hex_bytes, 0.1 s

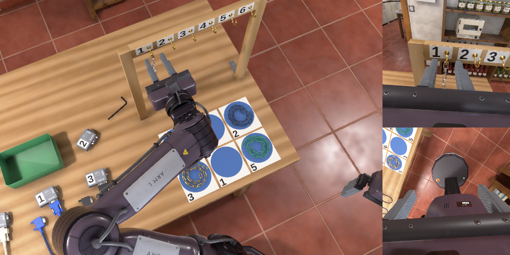R 354 697 95, 0 100 0, 86 0 -51, 110. L -81 811 468, -43 16 89, 90 0 43, 30. Camera 2063, 1 94 34, 100 -1 0

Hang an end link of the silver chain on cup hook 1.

8008008008008008000007F47FF75A7FE79E7FBBAB
